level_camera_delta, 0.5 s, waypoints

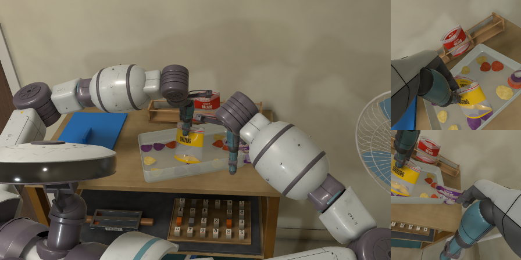R 104 759 942, 0 100 0, 38 0 93, 119, tips 21 -14 152, 30 130 154, 6 130 155. L -60 792 1132, -1 100 -8, -3 -8 -100, 0, tips 16 -45 154, 25 -63 155, 9 -55 81. Camera 947, -2 58 82, 100 4 0

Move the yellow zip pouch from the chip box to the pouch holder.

R500499500500500500500 L500437501503500500500t506488497i501508497m500500500
